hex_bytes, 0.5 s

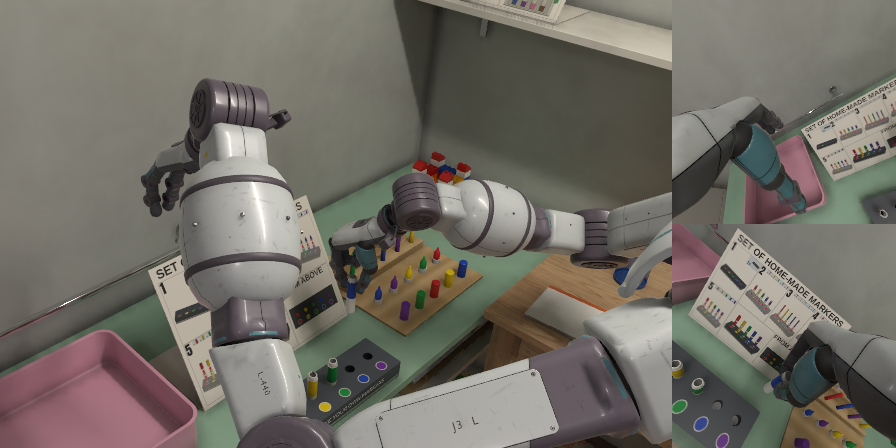R 80 855 1119, 3 100 0, -83 2 56, 6, tips 21 38 153, 24 72 155, 9 55 79. L -192 585 908, 0 100 0, 77 0 -64, 119, tips 22 14 152, 30 -130 154, 6 -130 154. Base. Camera 1050, 3 54 84, 100 -6 0

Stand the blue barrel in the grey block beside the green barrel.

B325C78C48127FF7D0FFF800800800800800800800800800800800800800800800000800800800800800800800800800800800800
